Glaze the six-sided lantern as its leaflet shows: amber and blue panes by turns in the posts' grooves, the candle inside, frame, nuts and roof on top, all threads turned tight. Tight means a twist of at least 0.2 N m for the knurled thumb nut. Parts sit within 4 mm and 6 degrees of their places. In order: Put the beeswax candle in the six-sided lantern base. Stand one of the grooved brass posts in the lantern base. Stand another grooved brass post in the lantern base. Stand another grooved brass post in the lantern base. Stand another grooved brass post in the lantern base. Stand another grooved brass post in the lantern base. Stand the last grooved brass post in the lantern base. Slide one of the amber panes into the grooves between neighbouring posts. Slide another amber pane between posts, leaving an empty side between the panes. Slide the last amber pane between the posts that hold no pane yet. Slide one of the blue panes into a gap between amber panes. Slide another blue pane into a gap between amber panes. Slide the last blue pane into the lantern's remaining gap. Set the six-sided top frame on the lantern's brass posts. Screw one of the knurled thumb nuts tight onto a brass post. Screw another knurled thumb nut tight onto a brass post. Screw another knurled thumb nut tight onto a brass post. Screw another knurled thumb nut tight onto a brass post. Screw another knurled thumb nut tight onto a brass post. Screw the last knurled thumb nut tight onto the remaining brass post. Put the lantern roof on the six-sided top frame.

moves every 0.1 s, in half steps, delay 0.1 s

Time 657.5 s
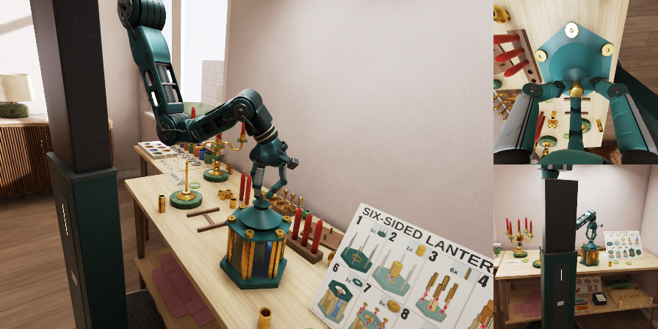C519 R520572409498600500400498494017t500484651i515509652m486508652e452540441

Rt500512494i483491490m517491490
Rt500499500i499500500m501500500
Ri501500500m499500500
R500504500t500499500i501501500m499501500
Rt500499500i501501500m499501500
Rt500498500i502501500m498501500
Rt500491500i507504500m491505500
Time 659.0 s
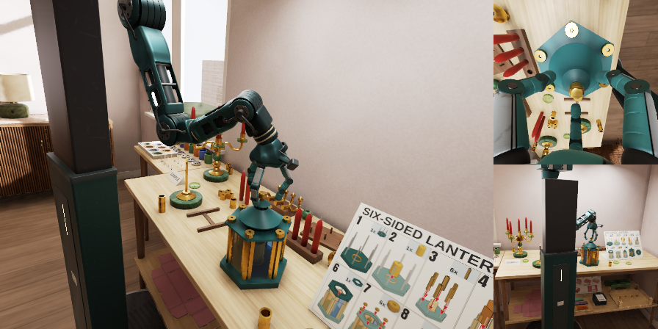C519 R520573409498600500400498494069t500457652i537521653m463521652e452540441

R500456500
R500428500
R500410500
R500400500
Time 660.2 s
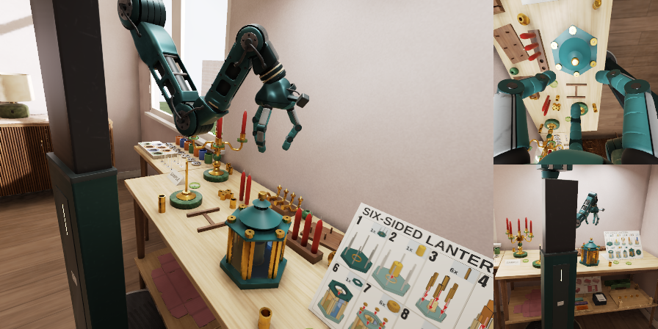C519 R520536409498600500400498494069t500457652i537521653m463521652e468529431

hold
hold
hold
hold
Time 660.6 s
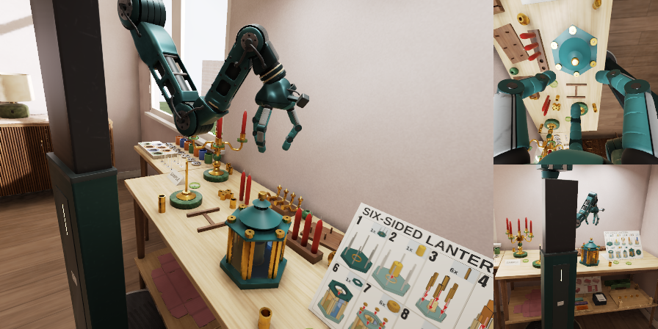C519 R520536409498600500400498494069t500457652i537521653m463521652e468529431

hold
hold
hold
hold
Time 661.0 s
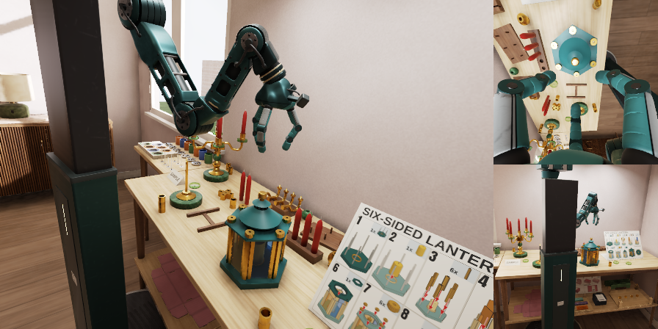C519 R520536409498600500400498494069t500457652i537521653m463521652e468529431

done
